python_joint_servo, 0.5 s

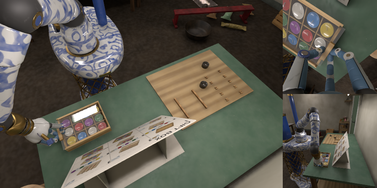R joints 21 52 -32 105 48 53 7, 381 -255 824, 0 28 -96, 0 -96 -28, 9, tips 0 -22 148, 7 5 146, -6 5 147. Torso joints 567. Base. Camera 742 -43 1511, -46 25 -85, 47 88 0
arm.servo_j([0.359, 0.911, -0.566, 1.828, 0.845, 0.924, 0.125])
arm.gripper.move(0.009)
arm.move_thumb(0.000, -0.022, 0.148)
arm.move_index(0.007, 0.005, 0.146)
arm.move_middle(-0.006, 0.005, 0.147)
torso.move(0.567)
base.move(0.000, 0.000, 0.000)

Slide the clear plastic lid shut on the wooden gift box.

arm.servo_j([0.351, 0.907, -0.563, 1.841, 0.849, 0.918, 0.127])
arm.gripper.move(0.000)
arm.move_thumb(0.000, -0.018, 0.145)
arm.move_index(0.007, 0.004, 0.145)
arm.move_middle(-0.006, 0.003, 0.145)
